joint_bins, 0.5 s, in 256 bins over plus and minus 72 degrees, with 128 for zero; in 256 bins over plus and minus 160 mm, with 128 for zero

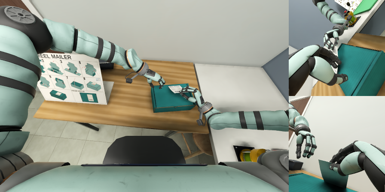R joints 48 80 -98 122 65 73 -21, 398 -201 143, 53 75 -41, 61 0 79, 0, tips 14 36 103, 19 44 104, 4 44 103. L joints 106 35 -113 92 -9 29 76, 433 -69 148, -2 -24 -97, 24 94 -24, 27, tips 13 -19 105, 18 -59 105, 3 -59 105. Torso joints 251. Base. Head 0 53. Camera 126 -2 580, 50 0 -87, 0 -100 0

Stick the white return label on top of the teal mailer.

121 120 124 119 118 138 124 1 128 128 128 128 128 128 128 128 128 140 86 117 87 129 138 147 86 128 128 128 128 128 128 128 128 128 128 128 128 128 128 128
